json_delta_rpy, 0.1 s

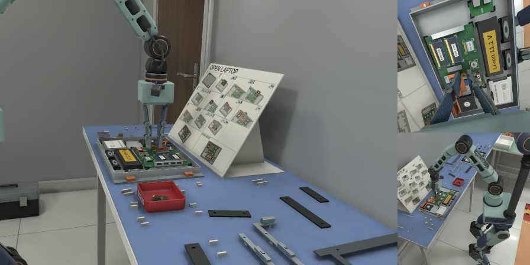R 503 -120 42, 1 0 -100, -95 31 -1, 20. Base. Camera -89 -987 329, 65 73 -23, 76 -65 7

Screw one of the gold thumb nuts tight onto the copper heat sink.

{"arm": {"position": {"x": 0.1, "y": 0.1, "z": 0.5}, "rotation": {"roll": 0.0, "pitch": 0.0, "yaw": 5.7}}}
